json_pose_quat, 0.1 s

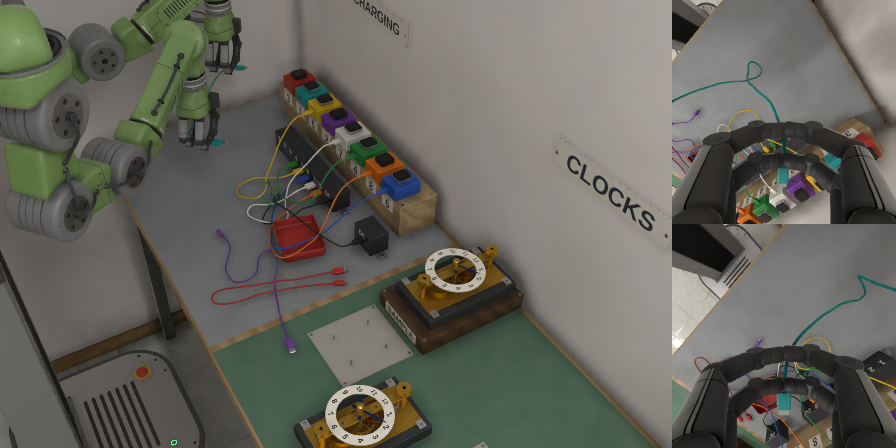R 401 65 1000, -1 0 -100, 67 75 0, 0, tips 18 -4 131, 18 4 131, -18 7 129, -18 -7 129. L 538 233 1060, 0 1 -100, 66 75 0, 0, tips 19 5 130, 18 -4 130, -18 -7 130, -18 7 130. Base. Camera 15 -1230 1966, 36 64 -68, 87 -49 -1
{"right": {"position": [0.401, 0.065, 1.000], "rotation": [0.003, -0.356, -0.935, -0.001], "gripper": 0.000, "thumb": [0.018, -0.004, 0.131], "index": [0.018, 0.004, 0.131], "middle": [-0.018, 0.007, 0.129], "ring": [-0.018, -0.007, 0.129]}, "left": {"position": [0.538, 0.233, 1.060], "rotation": [0.001, -0.354, -0.935, -0.002], "gripper": 0.000, "thumb": [0.019, 0.005, 0.130], "index": [0.018, -0.004, 0.130], "middle": [-0.018, -0.007, 0.130], "ring": [-0.018, 0.007, 0.130]}, "base": [0.000, 0.000, 0.000]}

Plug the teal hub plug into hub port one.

{"right": {"position": [0.401, 0.064, 1.000], "thumb": [0.018, 0.019, 0.109], "index": [0.018, -0.031, 0.095], "middle": [-0.018, -0.024, 0.100], "ring": [-0.018, 0.024, 0.100]}, "left": {"position": [0.537, 0.232, 1.061], "thumb": [0.019, -0.017, 0.111], "index": [0.018, 0.028, 0.098], "middle": [-0.018, 0.026, 0.099], "ring": [-0.018, -0.026, 0.099]}, "base": [0.022, 0.021, 0.000]}
